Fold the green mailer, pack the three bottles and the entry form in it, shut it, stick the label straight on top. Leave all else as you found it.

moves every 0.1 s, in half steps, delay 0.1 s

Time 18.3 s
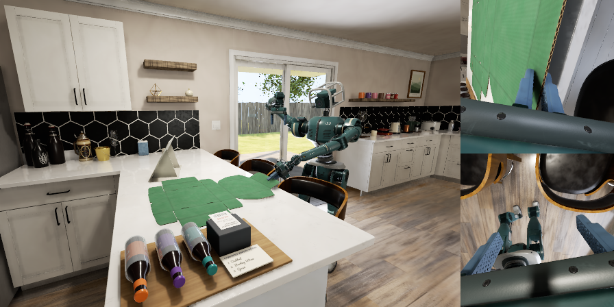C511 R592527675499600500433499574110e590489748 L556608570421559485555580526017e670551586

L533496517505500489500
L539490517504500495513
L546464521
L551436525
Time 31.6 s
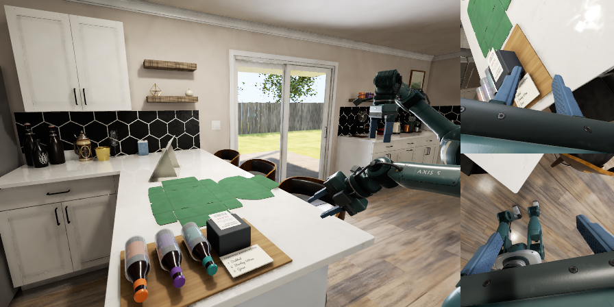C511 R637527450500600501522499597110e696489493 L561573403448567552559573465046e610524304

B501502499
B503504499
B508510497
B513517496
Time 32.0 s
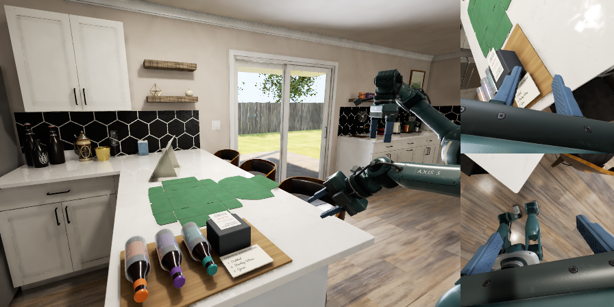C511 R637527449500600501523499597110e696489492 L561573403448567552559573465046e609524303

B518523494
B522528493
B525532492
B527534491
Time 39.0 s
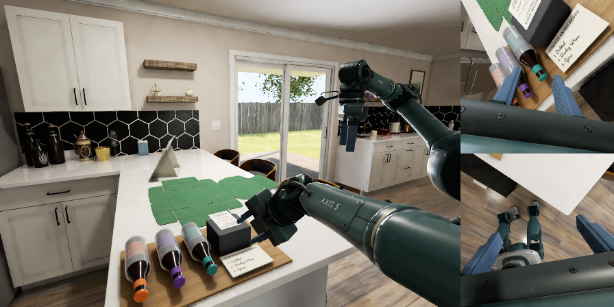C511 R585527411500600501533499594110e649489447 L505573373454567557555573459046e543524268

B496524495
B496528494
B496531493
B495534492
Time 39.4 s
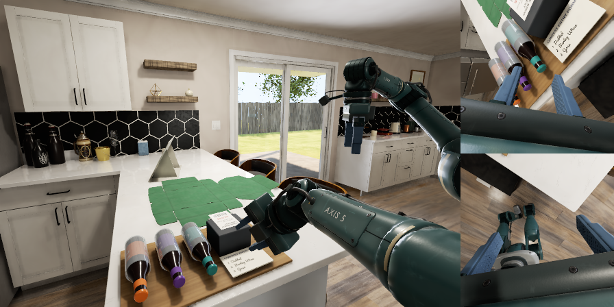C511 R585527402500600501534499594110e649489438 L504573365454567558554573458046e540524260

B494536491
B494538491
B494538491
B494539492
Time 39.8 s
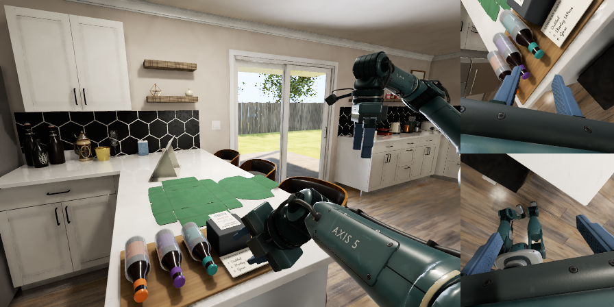C511 R584527388500600501537499593110e649489423 L502573354456567559553573457046e536524248

B494539491
B495538491
B495536491
B495534492
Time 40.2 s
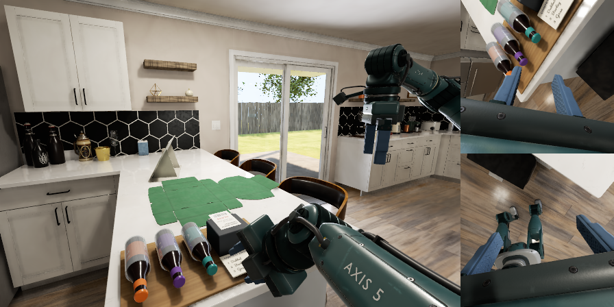C511 R582526374500600501539499592110e648489407 L499573342457567561552573456046e531524235

B495532493
B495529494
B496526494
B497522495
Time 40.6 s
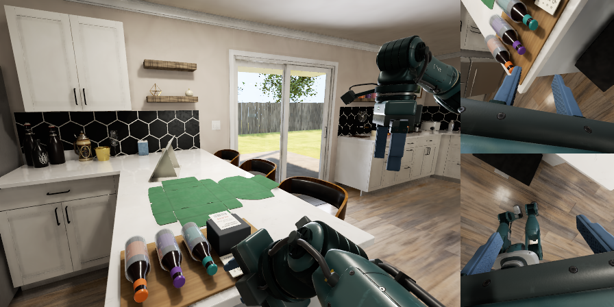C511 R581527362500600501541499591110e647489393 L497573331459567561551573455046e526524224

B498517496
B498512497
B499508498
hold
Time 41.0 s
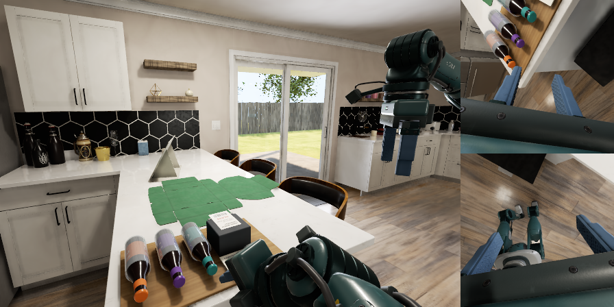C511 R580527355500600501542499591110e647489385 L496573325460567562551573454046e523524218

B500502500
B502504499
B504507497
B506510496
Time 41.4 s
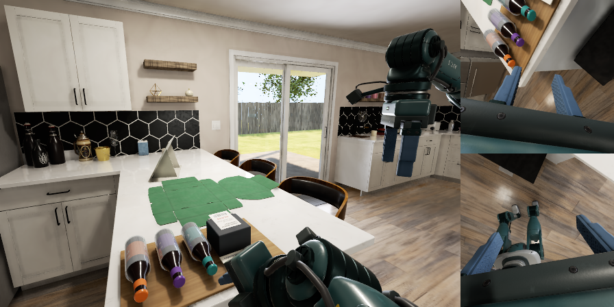C511 R579527354500600501542499591110e646489384 L495573325460567562551573454046e522524217

B507513495
B508516494
B510518493
B511520492
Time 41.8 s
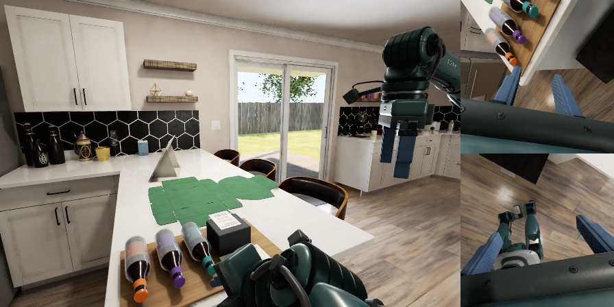C511 R576527351500600501544499590110e643489380 L491573323461567562550573453046e517524215

B513523491
B514525490
B516527489
B517529488
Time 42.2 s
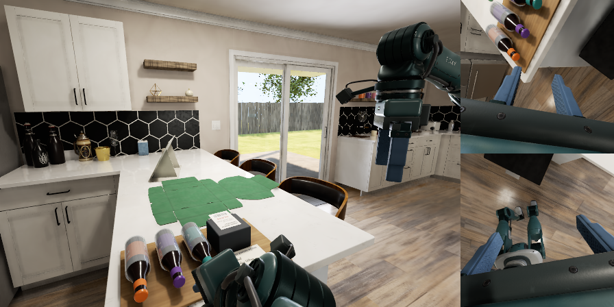C511 R569527346500600501546499589110e637489374 L484573321462567564549573452046e507524212

B518532487
B519533487
B520535486
B521536485
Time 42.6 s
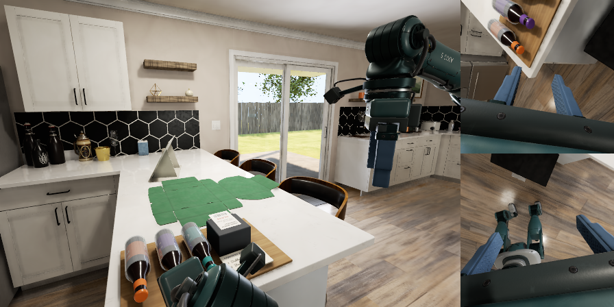C511 R560527340500600501549499587110e629489365 L474573318465567565547573450046e493524208

B521538485
B522539485
B523540484
B523540484
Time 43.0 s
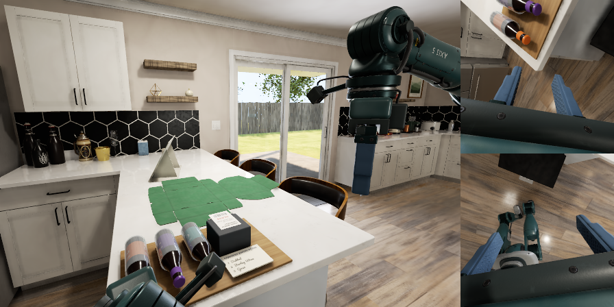C511 R548527333500600501553499585110e619489355 L461573314467567566545573448046e475524204

B523540484
B523541483
B524541483
B524541484
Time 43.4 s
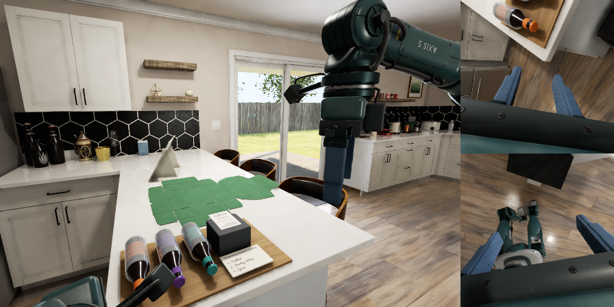C511 R536527326500600501557499582110e607489344 L448573311471567568542573446046e457524200

B523540484
B523540484
B522539484
B522539485
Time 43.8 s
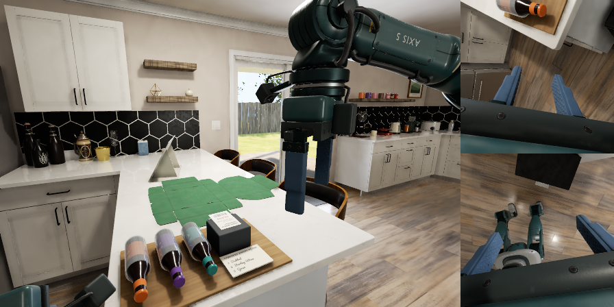C511 R522527319500600501561499579110e594489334 L434573309474567569540573444046e437524198

B521537485
B521536485
B520534486
B519533487
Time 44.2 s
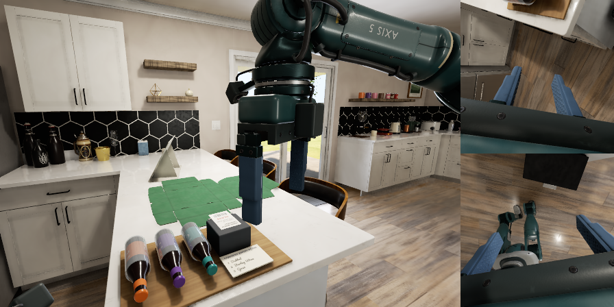C511 R510527314500600501564499577110e583489326 L421573307477567570537573442046e420524196

B518531488
B516530488
B515528489
B514525490
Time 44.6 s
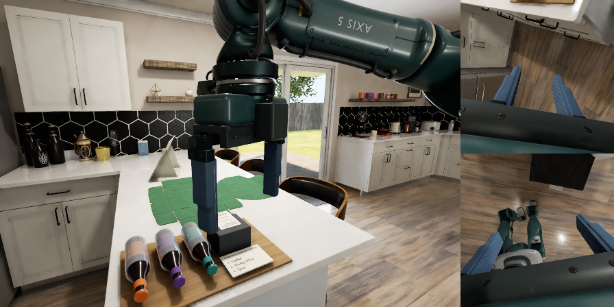C511 R499527310500600501567499574110e572489319 L410573306480567571535573441046e405524195

B513522491
B512520492
B510518493
B508515494
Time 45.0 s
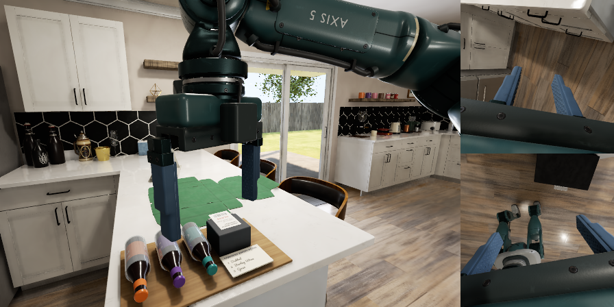C511 R491527307500600501569499572110e565489314 L402573306482567572533573440046e394524195

B506512495
B505509496
B504506498
B502504499
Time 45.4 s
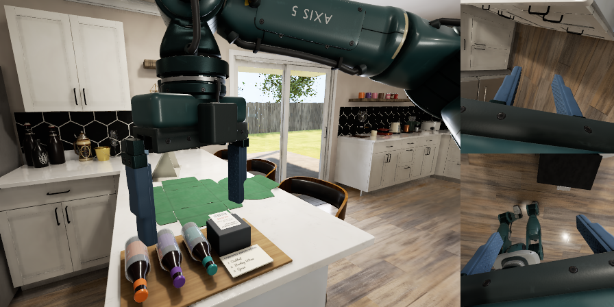C511 R487527305500600501570499571110e560489311 L398573306483567572532573440046e388524195

B501502499
B502502497
B505504495
B508508492
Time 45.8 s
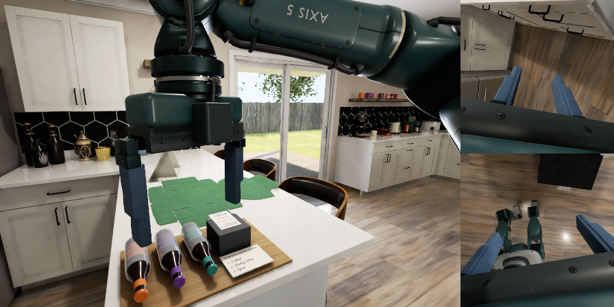C511 R486526305500600501570499571110e559489311 L397573306483567572532573439046e386524195

B511512490
B514514487
B517517484
B519519481
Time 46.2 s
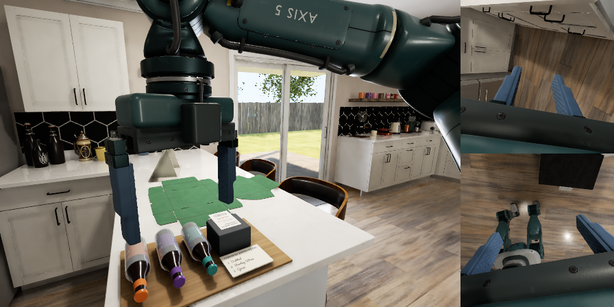C511 R483526305500600501572499569110e556489309 L394573309485567572530573439046e380524199

B521522479
B524524477
B527526475
B529528473
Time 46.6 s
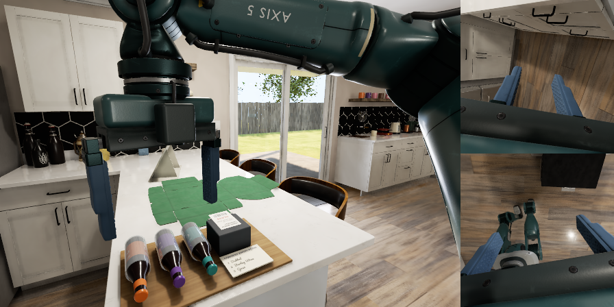C511 R477526307500600501576499564110e550489306 L388573316489567573526573437046e367524206

B530529470
B532531468
B534533467
B536535466
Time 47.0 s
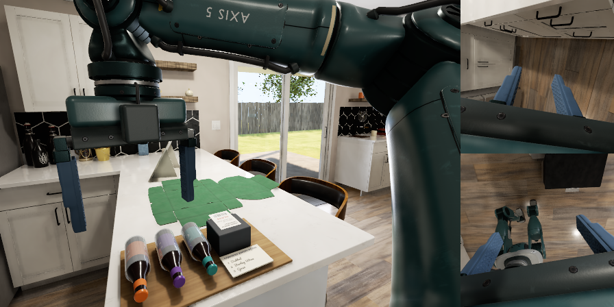C511 R468527310500600501582499558110e541489303 L381573326496567574521573435046e351524219

B538537465
B539538463
B540538462
B540538461
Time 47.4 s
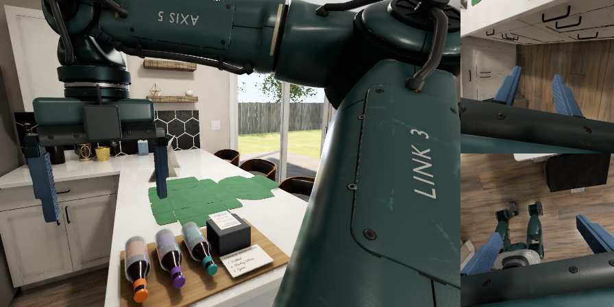C511 R457527314500600501587499549110e529489299 L372573339503567574514573433046e331524236

B541539461
B541540461
B542540460
B541540460
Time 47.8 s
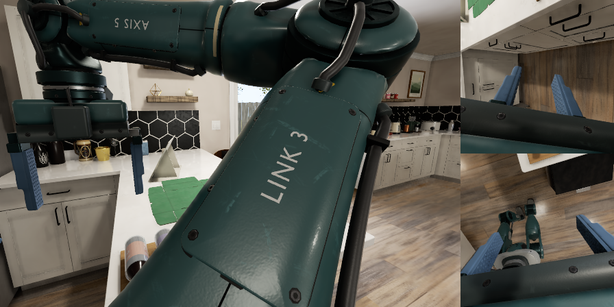C511 R446527320500600501592499539110e516489297 L365573355512567573506573432046e312524257

B541539461
B541539462
B540539462
B539538462
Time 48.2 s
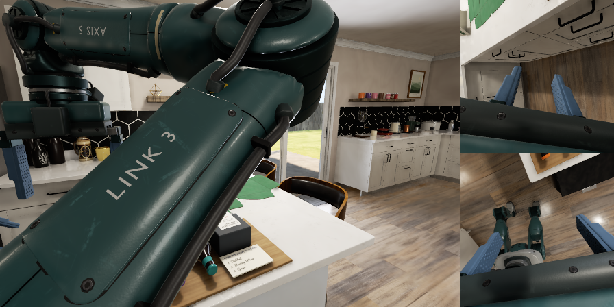C511 R436526327500600501596499528110e503489296 L359573371520567571499573431046e296524280

B538536463
B537535465
B535534466
B533533468
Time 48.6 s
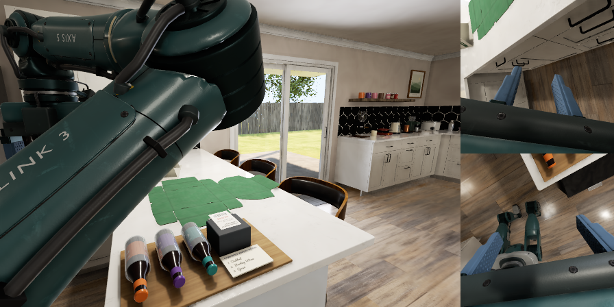C511 R428527335501600501598499517110e491489297 L356573387528567569491573432046e283524303

B532531469
B530529472
B528527474
B525525476
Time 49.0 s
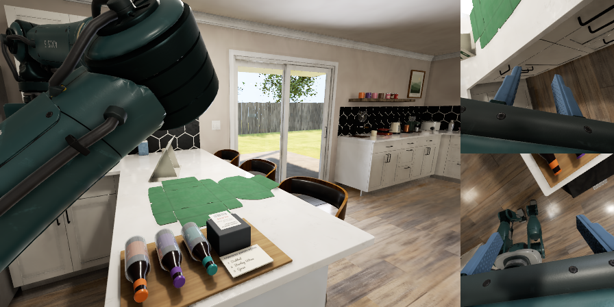C511 R421527342501600501600499508110e480489299 L354573400534567566485573433046e274524323

B523523477
B520520480
B517517483
B514515486
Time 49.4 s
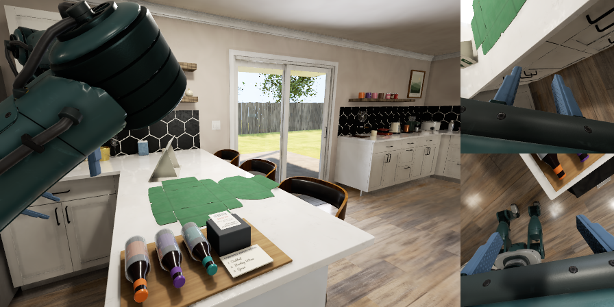C511 R416527348501600500600499502110e473489300 L353573410538567563481573434046e268524339

B512512488
B510509491
B507506494
B503504496
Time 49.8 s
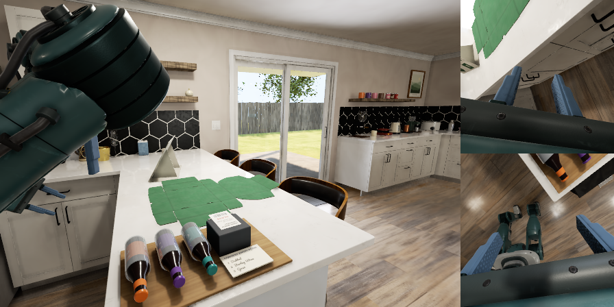C511 R414527351501600500600499498110e469489302 L353573416540567562478573435046e266524347

hold
hold
hold
hold
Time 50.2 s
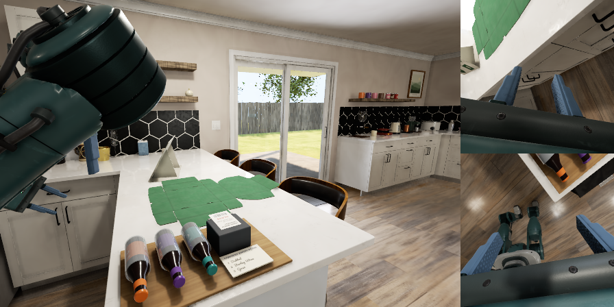C511 R414526351501600501600499497110e468489302 L353573416541567562478573435046e265524349

hold
hold
hold
B503502498
B509506494
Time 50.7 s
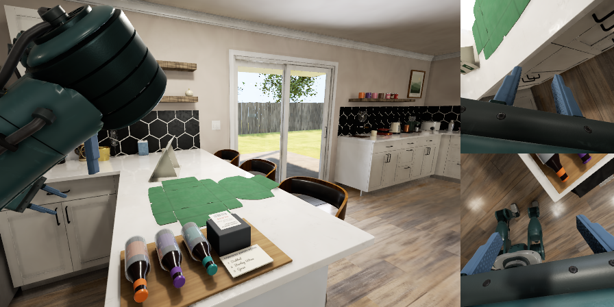C511 R414527351501600500600499497110e468489302 L354573417541567562478573435046e265524349

B517510489
B525515484
B532519480
B539523476
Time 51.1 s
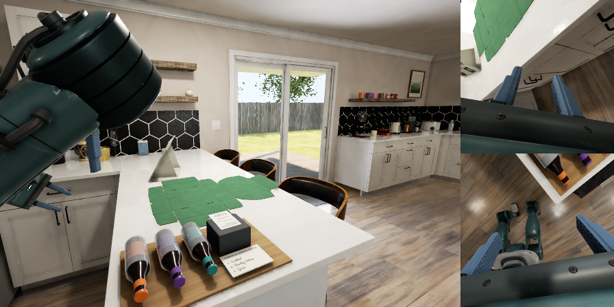C511 R413526355501600501600499494110e466489305 L354573423542567561476573436046e264524357

B545526472
B550529468
B554531465
B558533463
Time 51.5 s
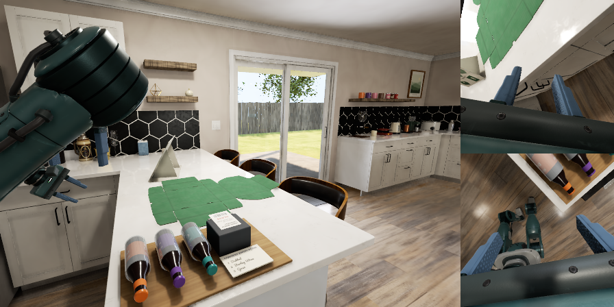C511 R410527369501600501599499487110e458489314 L357573441547567557471573438046e262524383

B560534462
B562536461
B563536460
B564536460
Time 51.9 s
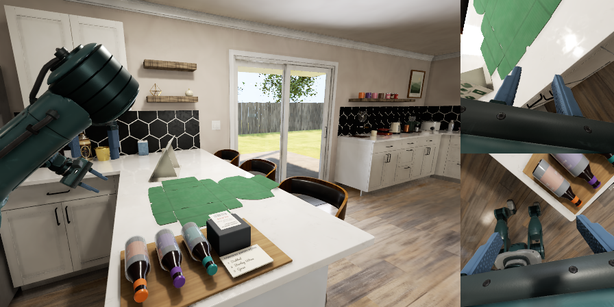C511 R408527388501600500597499476110e450489328 L363573466553567551464573442046e262524418

B563535460
B560535461
B557533463
B553531466
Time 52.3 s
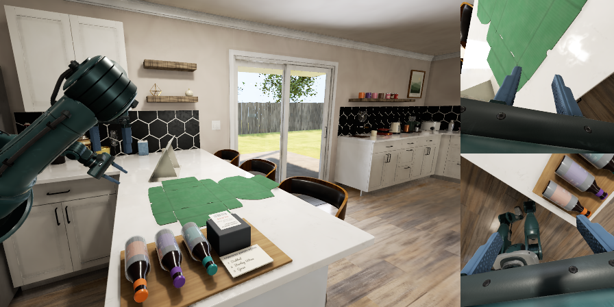C511 R408527409501600500593499464110e443489344 L373573490559567545458573446046e267524455

B549528469
B543525473
B537522477
B531518480
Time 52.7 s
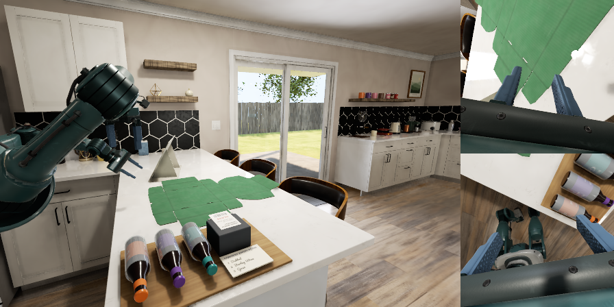C511 R410527425501600500590499456110e438489357 L382573509563567539453573450046e274524484

B524514484
B516510489
B509506495
hold
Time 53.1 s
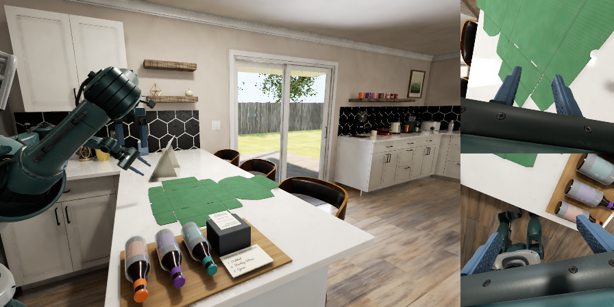C511 R411527433501600500588499452110e437489363 L388573519564567536450573452046e278524498

hold
hold
hold
hold
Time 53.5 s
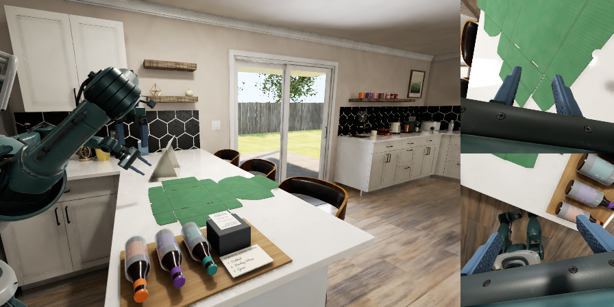C511 R411527433501600500587499452110e437489364 L388573519565567536450573453046e278524499

R517502544505508497500 L476516473508528508500
R533506584510514492500 L453532444515554514500
R540512604513516491500e485484562 L441536430519568514500
R540518604513516489500e483486562 L440532425522570510500
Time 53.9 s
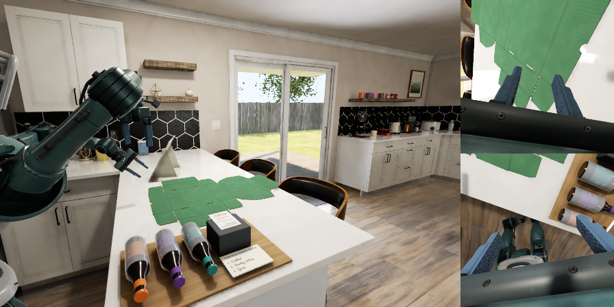C511 R414527441503600503585499447110e436488370 L384576513567569527439572467046e273524499

R541526600513514489500e486494565 L441524419524570504500
R541534599513510489500e490504566 L440520415523570500500
R537544597516508488500e491510562 L440512415524568494500
R535552593516508488500e492514560 L441504413526566489500
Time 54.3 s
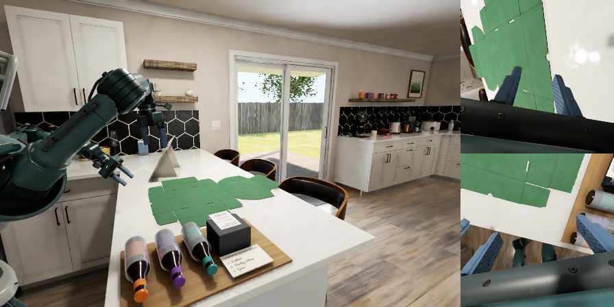C511 R422532463510599512579499439110e433487383 L371582497571570504430570513046e259525498

R532560588514506487500e494518559 L442496411528566483500
R529568583514502487500e494522559 L444492410527562478500
R524576577513500489500e497530555 L452492412523552471500
R519580574513500489500e508546554 L465496416512540466500
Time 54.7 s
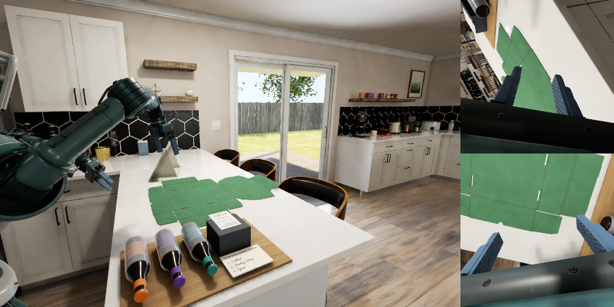C511 R428544482519596521577498436110e431490396 L359581479576563483454570555046e245529494

R514584568513498491500e508550552 L491512429485514463500
R512586563511498491500 L511530445460490464500
R508574548508498492500 L513534468458478472500
R501556534507496496500 L507526483466478480500
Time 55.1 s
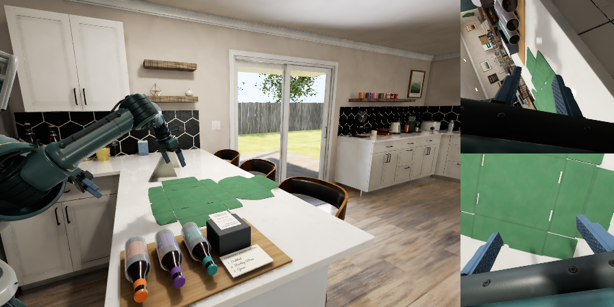C511 R431561496525593528577499436110e431499407 L357584464587540470480582554046e237542490

R499546527507496498500 L503520488473480484500
R499548527505496495500e502532521 L501522490473478486500
R497566534505496495500e503548528 L490536497467466485500
R495584542508494494500 L477550500461454483500e467576445
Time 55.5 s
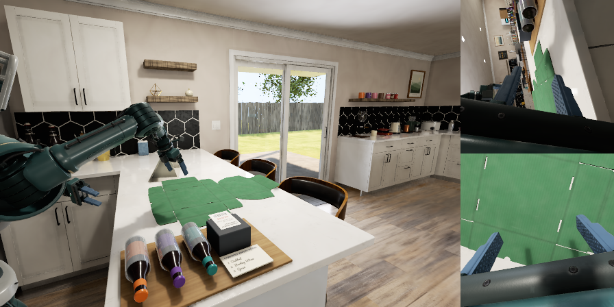C511 R431572503527590533579499438110e431506412 L357589461595523478485594532046e234557486

R492596543510492494500 L462564504458444486500
R489592540510492494500 L448570506460442493500
R493562527507494498500e496546522 L461552506475460499500
R497524512 L483522502
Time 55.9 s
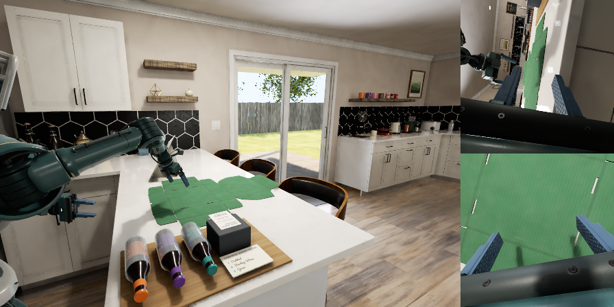C511 R430591511529587539581500442110e429517420 L350602461599511510489599499046e228570475

hold
hold
hold
R500500500
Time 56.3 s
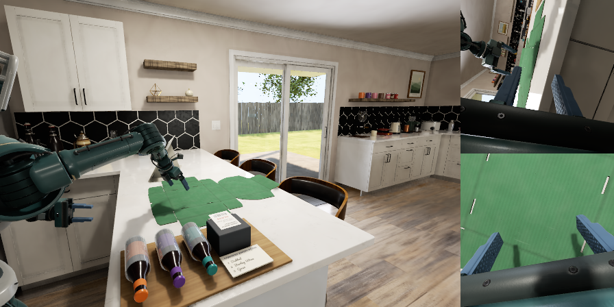C511 R429594513528587541582500443110e429520421 L348604462598512516489599495046e227571474

R496512501
R488536507501502498500
R480558511500504500500
R476566512500504500500e484546527
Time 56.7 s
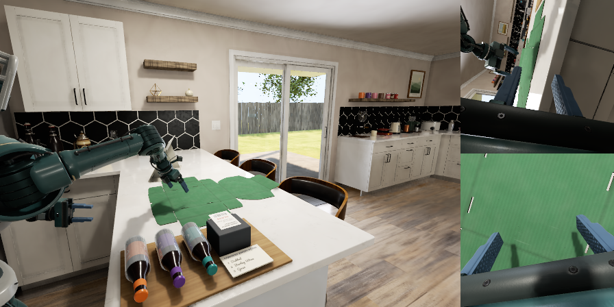C511 R428598514529586541581500442110e429521423 L348604461598512516489599495046e227571474

R481556509500504500500e491548518
R488540505e495536509
R499526502 L500500500
R500520500
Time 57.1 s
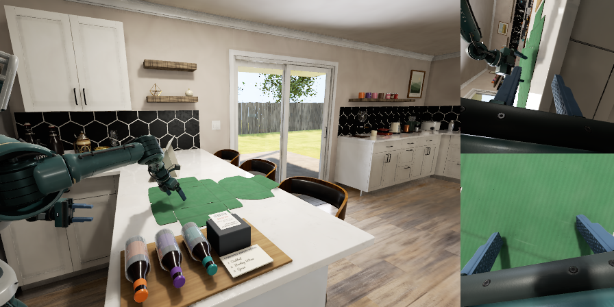C511 R425609515530587540580500440110e426530427 L348604462598512516489599495046e227571474

R500516500
hold
R500504500
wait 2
R500508500
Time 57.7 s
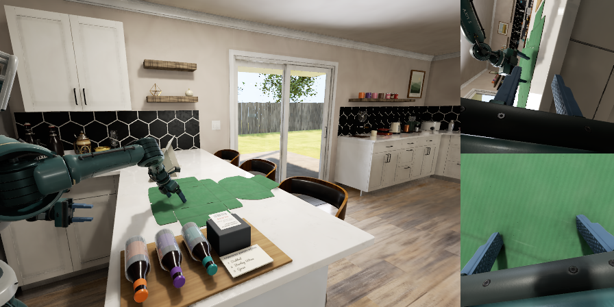C511 R424611516530587540580501440110e426532427 L348604462598512516489599495046e227571474

R500514500
hold
hold
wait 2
R497516497
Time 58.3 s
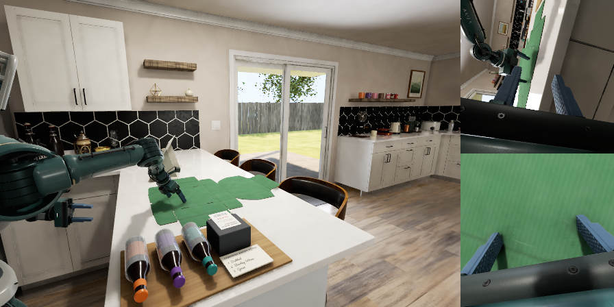C511 R424611516530586541580501440110e426532427 L348604461598512516489599495046e227571474

R473516486495500503500
R447516475490500506500
R427516465487500509500
R423516464487500509500
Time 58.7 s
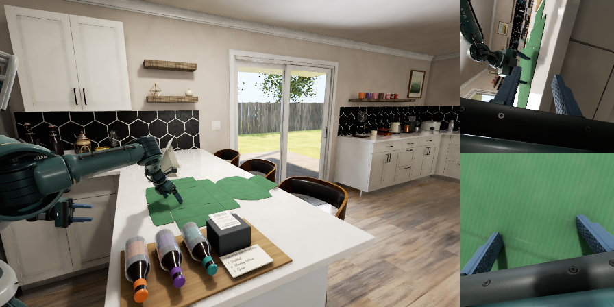C511 R419611513529588539580501440109e426531427 L348604462598512516489599495046e227571474

R425516465487498509500
R423516464487498509500
R423516462487498509500
R423516462487498509500
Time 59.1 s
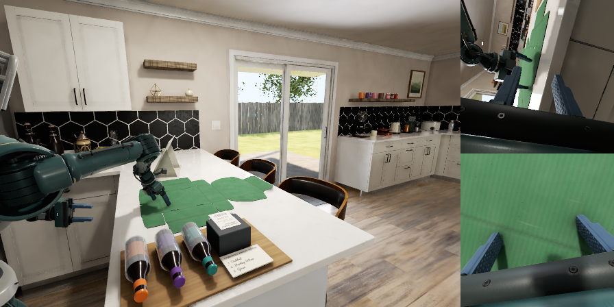C511 R405612506524591533580500440110e424529428 L348604462598512516489599495046e227571474

R423516464487498509500
R421516462487498509500
R421516462487498511500
R423516462487498511500e477498516
